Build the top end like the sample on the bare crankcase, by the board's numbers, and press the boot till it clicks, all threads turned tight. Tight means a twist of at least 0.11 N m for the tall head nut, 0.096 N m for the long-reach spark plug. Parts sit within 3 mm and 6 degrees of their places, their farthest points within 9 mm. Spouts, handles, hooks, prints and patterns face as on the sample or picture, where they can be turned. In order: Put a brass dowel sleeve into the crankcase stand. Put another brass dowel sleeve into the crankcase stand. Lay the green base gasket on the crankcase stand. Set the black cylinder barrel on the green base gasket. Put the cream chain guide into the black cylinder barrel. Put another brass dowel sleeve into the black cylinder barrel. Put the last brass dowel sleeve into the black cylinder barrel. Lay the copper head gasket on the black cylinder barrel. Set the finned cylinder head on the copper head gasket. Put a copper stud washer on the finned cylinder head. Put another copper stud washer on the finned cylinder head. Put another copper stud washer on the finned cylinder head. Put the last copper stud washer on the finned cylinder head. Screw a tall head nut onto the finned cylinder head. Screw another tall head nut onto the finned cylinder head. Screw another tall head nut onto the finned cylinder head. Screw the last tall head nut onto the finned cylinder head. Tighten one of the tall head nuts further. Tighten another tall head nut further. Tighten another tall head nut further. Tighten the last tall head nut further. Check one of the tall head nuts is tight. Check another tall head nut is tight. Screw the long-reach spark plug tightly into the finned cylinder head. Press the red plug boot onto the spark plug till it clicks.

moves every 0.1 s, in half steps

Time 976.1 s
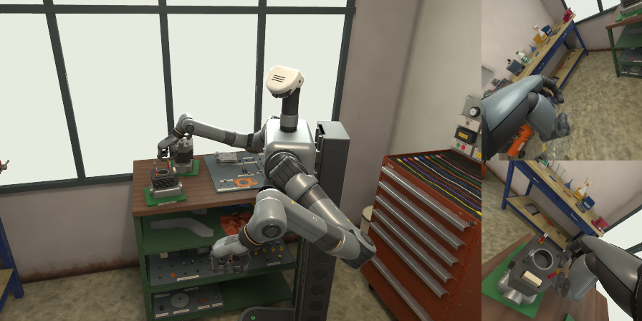C525 R412695658496600501405496468001t517532607i525554608m506543574r487540566e521676672 L496668435500600500597500475010t518472607i526435609m506456575r487460567e587667459

R502504501
R500506500t501510496i499491495m500500497r500500497
R500510500t502510496m500500497r500500497
R500512500t502512495i499489494m500500497
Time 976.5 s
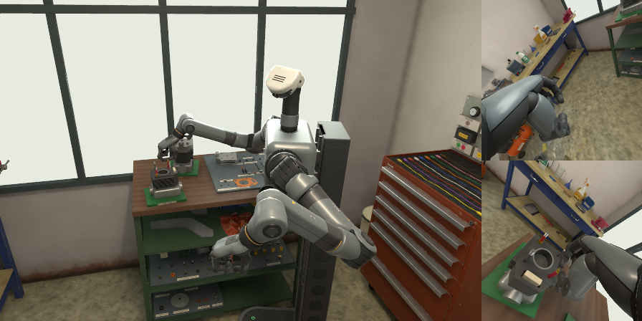C525 R412695658495600501405496468000t517533607i525555608m506544570r487541562e521676672 L496668435500600500597500475010t518472607i526435609m506456575r487460567e587667459

R500516500t503514494i499487492m500500497r500500497
R500522500t503515493m500500497
R500528500i499486491m500500497r500501497
R500532500t503516493m500500497
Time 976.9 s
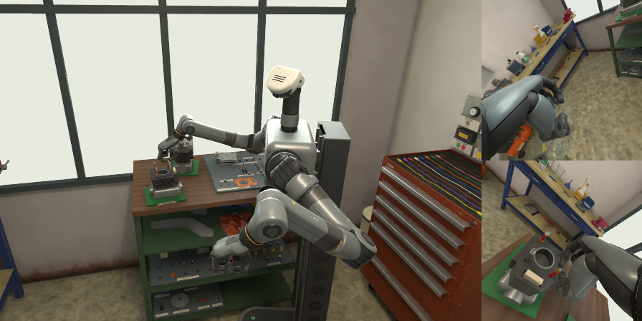C525 R412696658495600501405495468000t516533607i525555608m506544567r487541559e522677672 L496668435500600500597500475010t518472607i526435609m506456575r487460567e587667459

R500534500t504516492i499485491r500501498
R502534501
R500534500m500501499r500501499
R500534500
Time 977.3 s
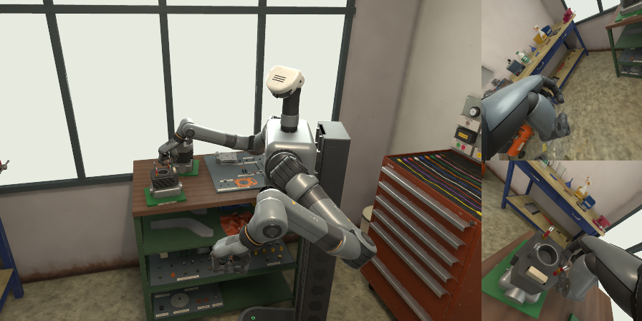C525 R412701658495600501405495468000t515533607i525555608m506544565r487542557e522678671 L496668435500600500597500475010t518472607i526435609m506456575r487460567e586667459

R502534501
R502534501
R500526500
hold
